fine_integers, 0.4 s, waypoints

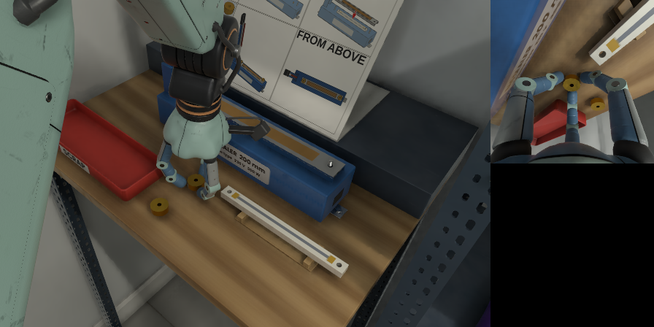R 485 48 17, 3 8 -100, -98 21 -1, 30, tips 0 -24 147, 20 11 147, -19 11 147. Base. Camera 48 -141 517, 70 17 -70, 28 -96 4
48452,4777,1688,-19359,23825,676,3003,0,-2393,14701,1956,1148,14651,-1936,1133,14701,0,0,0

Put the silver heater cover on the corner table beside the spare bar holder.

48507,4755,2173,-19490,23730,668,3499,0,-2575,14710,2194,1299,14663,-2179,1279,14719,21,-19,0
